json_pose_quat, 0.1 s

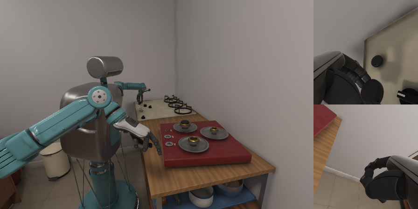R 403 -440 233, 0 0 -100, 99 -17 0, 0, tips 32 78 95, 29 110 121, 5 40 64. L 170 805 68, 0 0 -100, 65 -76 0, 41, tips 15 -18 124, 21 -75 125, 4 -74 125. Base. Camera 500 -856 529, -8 95 -29, 100 7 -5
{"right": {"position": [0.403, -0.440, 0.233], "rotation": [0.002, 0.763, 0.646, 0.001], "gripper": 0.000, "thumb": [0.032, 0.078, 0.095], "index": [0.029, 0.110, 0.121], "middle": [0.005, 0.040, 0.064]}, "left": {"position": [0.170, 0.805, 0.068], "rotation": [0.001, -0.937, -0.348, 0.002], "gripper": 0.041, "thumb": [0.015, -0.018, 0.124], "index": [0.021, -0.075, 0.125], "middle": [0.004, -0.074, 0.125]}, "base": [0.000, 0.000, 0.000]}

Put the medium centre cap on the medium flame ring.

{"left": {"position": [0.199, 0.766, 0.094], "rotation": [0.000, -0.957, -0.290, 0.002], "gripper": 0.027, "thumb": [0.016, -0.033, 0.122], "index": [0.021, -0.065, 0.124], "middle": [0.004, -0.070, 0.124]}}
